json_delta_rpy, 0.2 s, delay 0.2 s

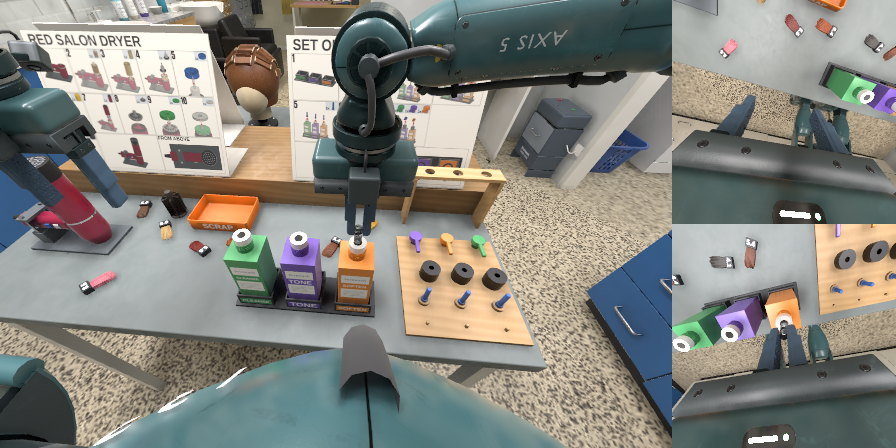R 363 -3 202, 0 -1 -100, 1 -100 1, 11. L 331 351 257, 1 0 -100, 6 -100 0, 76. Base. Head 5 46. Camera 110 7 465, 69 6 -72, 9 -100 0

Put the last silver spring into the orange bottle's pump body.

{"right": {"position": {"x": 0.6, "y": -0.5, "z": 0.0}, "grip": 0.00}}
